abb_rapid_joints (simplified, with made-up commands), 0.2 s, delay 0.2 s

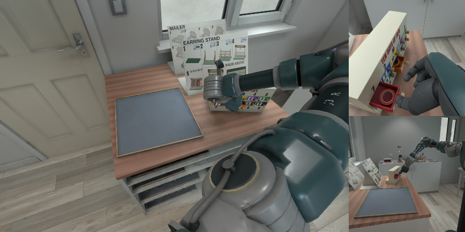R joints 45 111 -76 120 -131 85 2, 255 -612 948, 37 -43 -82, -81 -58 -7, 18, tips 15 24 125, 15 70 125, 6 43 74, -10 40 66, -22 39 59. Torso joints 702. Base. Head -50 48. Camera 101 -66 1422, 43 -51 -74, -77 -64 0
MoveAbsJ [45.2,110.7,-75.6,120.2,-130.8,85.3,2.5], v10, fine, tool0;
g_MoveTo 17.5;
Set_thumb [15.1,23.9,124.6];
Set_index [15.5,69.7,125.2];
Set_middle [6.1,43.1,74.0];
Set_ring [-9.6,40.2,66.0];
Set_little [-21.6,39.2,59.2];
Set_torso [701.6];
Set_base [0.0,0.0,0.0];
Set_head [-50.0,47.7];

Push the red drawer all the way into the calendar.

MoveAbsJ [47.8,112.1,-72.7,111.5,-115.2,81.2,-10.6], v200, fine, tool0;
g_MoveTo 35.5;
Set_thumb [15.1,11.9,124.7];
Set_index [15.4,80.8,125.2];
Set_middle [5.8,43.5,73.7];
Set_ring [-9.7,40.8,65.5];
Set_little [-21.4,39.2,59.2];
Set_base [0.1,-0.1,0.0];
